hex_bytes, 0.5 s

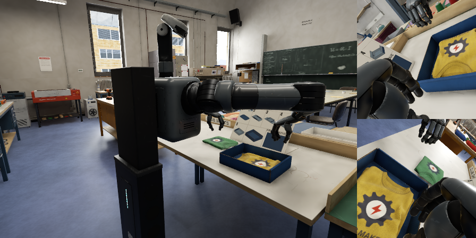R 518 330 945, -2 100 1, -59 -2 81, 29, tips 17 24 123, 26 70 125, 6 70 124, -15 70 121. L 230 328 1177, 15 99 -2, -96 15 24, 29, tips 17 -24 123, 26 -70 125, 6 -70 125, -15 -70 121. Base. Camera 1292, -1 22 98, 100 2 0

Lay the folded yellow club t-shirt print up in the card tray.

800800800800800800B1A8008008008008008008008008008008008004C4B0D76E8217BE625B17800800800800800800800800800800800800800800800
